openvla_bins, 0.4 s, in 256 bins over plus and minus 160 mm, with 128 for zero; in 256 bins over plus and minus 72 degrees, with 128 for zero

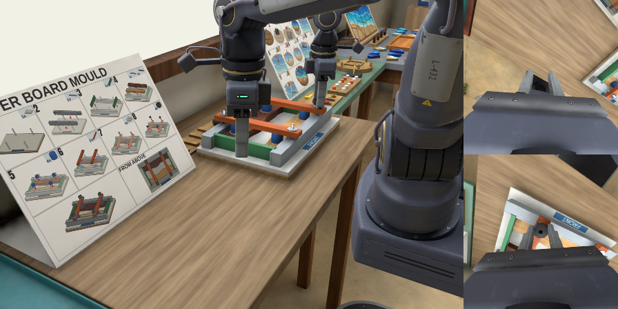R 238 -149 1202, 0 89 45, 2 45 -89, 29. L 17 -16 749, 0 89 45, 2 -45 89, 31. Base. Camera 515, 0 -89 -45

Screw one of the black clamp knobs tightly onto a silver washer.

128 128 128 128 129 128 101 128 128 128 128 128 128 71 128 128 128
